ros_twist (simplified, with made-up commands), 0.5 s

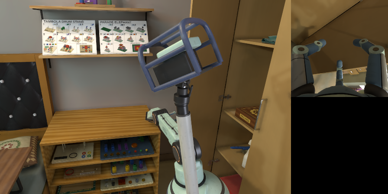R 120 -679 46, -89 -42 -17, -45 74 49, 79, tips 0 -48 146, 41 24 147, -41 24 147. Base. Camera -113 874 858, 30 -88 -36, -94 -33 1

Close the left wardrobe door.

twist: {linear: {x: -0.019, y: -0.019, z: 0.001}, angular: {x: 0.00, y: 0.00, z: 0.00}}
gripper: {position: 0.079}
thumb: {thumb_x: 0.000, thumb_y: 0.000, thumb_z: 0.000}
index: {index_x: 0.000, index_y: 0.000, index_z: 0.000}
middle: {middle_x: 0.000, middle_y: 0.000, middle_z: 0.000}
cmd_vel: {linear: {x: 0.000, y: 0.000}, angular: {z: 0.000}}
